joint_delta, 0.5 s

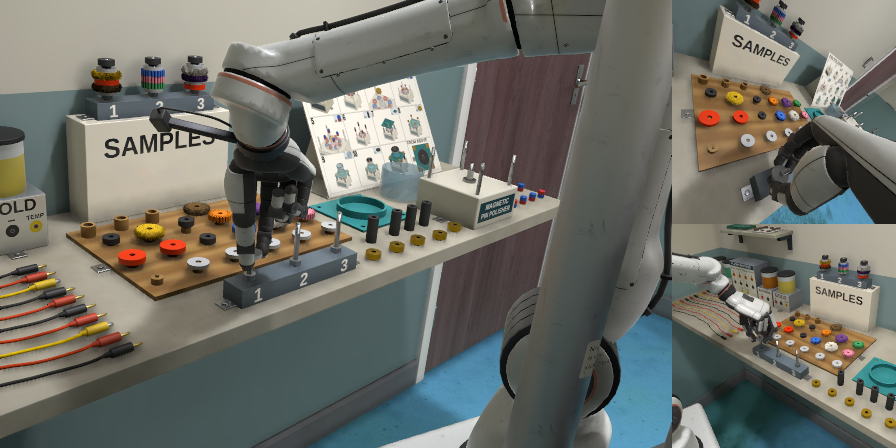R joints -44 -10 122 -62 77 72, 451 199 71, 0 -1 -100, 83 -55 0, 23, tips 22 44 177, 34 89 178, 9 89 177, -15 61 79, -31 60 72. Torso joints 394. Base. Camera -360 558 463, 80 -49 -36, -49 -87 10

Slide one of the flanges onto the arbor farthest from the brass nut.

R500506513500482520486t502523493i498489497m500489495r500501500l501499500
